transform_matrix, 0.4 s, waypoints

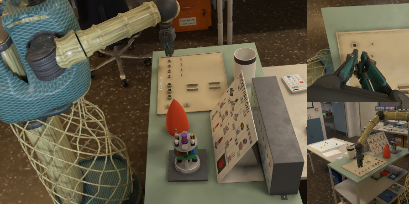R 611 323 95, 1 -1 -100, 87 -49 1, 10. Base. Camera 419 -1478 1349, 2 74 -67, 98 -14 -13
matrix: 0.495 0.869 0.009 0.611 0.869 -0.495 -0.009 0.323 -0.003 0.012 -1.000 0.095; gripper: 0.010
base: 0.000 0.000 0.000

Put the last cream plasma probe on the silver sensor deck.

matrix: 0.546 0.838 0.001 0.608 0.838 -0.546 -0.009 0.182 -0.007 0.006 -1.000 0.152; gripper: 0.000
base: 0.000 0.000 0.001
